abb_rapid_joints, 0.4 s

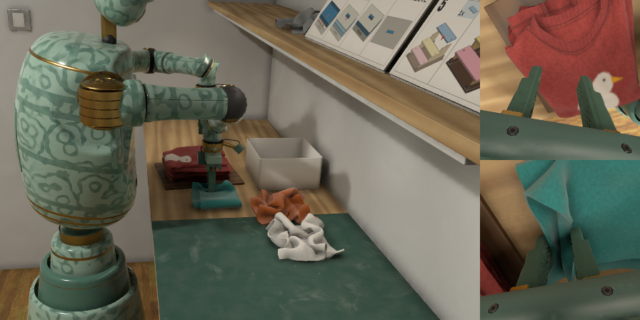R joints 99 -11 -117 83 -110 76 -104, 391 104 32, 0 -1 -100, -5 -100 1, 25. L joints 81 69 -72 128 123 -116 66, 394 296 162, 0 0 -100, -50 -87 0, 41. Torso joints 271. Base. Camera 135 -1417 693, 21 92 -35, 98 -20 5
T_ROB_R: MoveAbsJ [98.5,-11.3,-116.5,83.5,-109.8,75.8,-103.9], vmax, fine, tool0;
T_ROB_R: g_MoveTo 24.6;
T_ROB_L: MoveAbsJ [80.7,69.3,-71.6,128.5,122.8,-115.6,66.3], vmax, fine, tool0;
T_ROB_L: g_MoveTo 41.0;
Set_torso [271.0];
Set_base [0.0,0.0,0.0];

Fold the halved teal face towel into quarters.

T_ROB_R: MoveAbsJ [101.9,-11.3,-114.1,85.6,-108.2,77.8,-103.6], vmax, fine, tool0;
T_ROB_R: g_MoveTo 24.5;
T_ROB_L: MoveAbsJ [80.8,69.2,-71.6,128.5,122.9,-115.6,66.3], vmax, fine, tool0;
Set_base [0.1,0.0,0.0];
